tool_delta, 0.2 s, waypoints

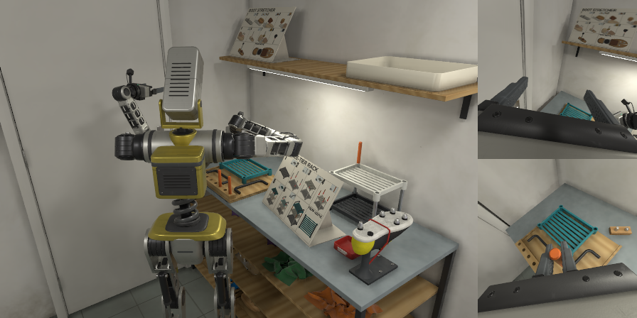R -23 632 1778, 1 67 74, 100 0 -2, 15. L -420 339 1735, 47 7 88, 88 7 -47, 110. Base. Camera 914, -1 38 92, 100 3 0

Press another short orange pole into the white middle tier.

R500545465491500508485 L500500500500500500500 B500500500
